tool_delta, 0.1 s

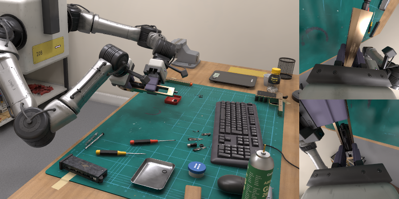R -60 433 1198, 24 71 67, -27 70 -65, 20. L 29 451 1180, -25 70 -66, -25 -71 -66, 22. Base. Camera 554, 2 38 92, 100 -5 0

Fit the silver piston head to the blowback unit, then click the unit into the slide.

R500503501500500502489 L499501499500501499487
